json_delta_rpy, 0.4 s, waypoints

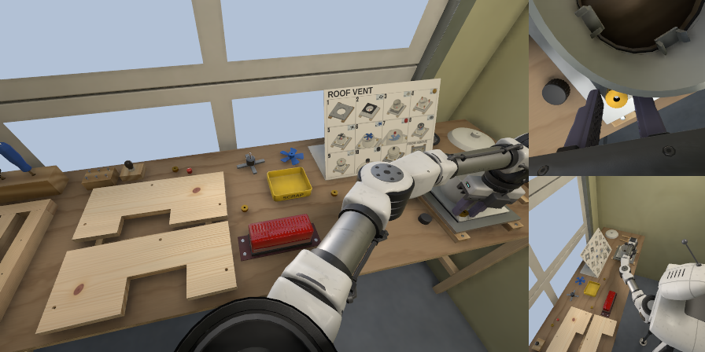R 565 -606 62, 0 0 -100, -22 -97 0, 31. Base. Camera 249 -7 601, 68 -6 -73, -9 -100 0

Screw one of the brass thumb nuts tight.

{"arm": {"position": {"x": -0.7, "y": 0.1, "z": -0.7}, "rotation": {"roll": 0.0, "pitch": 0.2, "yaw": 56.1}}, "base": {"forward": 0.3, "left": 0.4, "turn_left": 0.0}}
